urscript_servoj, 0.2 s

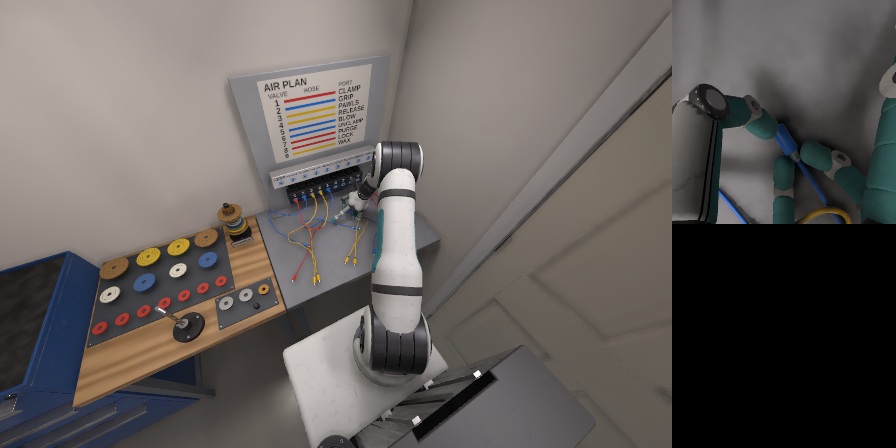R joints 31 54 86 38 35 87, 661 -256 9, 34 21 -92, -78 -49 -40, 27, tips 0 -21 133, 112 -37 130, 13 17 133, -13 17 133, -112 -36 130. Torso joints 738. Base. Camera 11 150 820, 57 -29 -77, -45 -89 0
servoj([0.5393, 0.9358, 1.4973, 0.6547, 0.6156, 1.5195])
rq_move(212)
set_thumb([0.000, -0.021, 0.133])
set_index([0.112, -0.037, 0.130])
set_middle([0.013, 0.017, 0.133])
set_ring([-0.013, 0.017, 0.133])
set_little([-0.112, -0.036, 0.130])
set_torso([0.738])
set_base([0.000, 0.000, 0.0000])

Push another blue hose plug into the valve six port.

servoj([0.5401, 0.9379, 1.4982, 0.6647, 0.6142, 1.5093])
rq_move(240)
set_thumb([0.000, -0.011, 0.133])
set_index([0.113, -0.037, 0.129])
set_middle([0.007, 0.009, 0.133])
set_ring([-0.007, 0.009, 0.133])
set_little([-0.113, -0.037, 0.129])
set_base([0.000, 0.000, 0.0001])
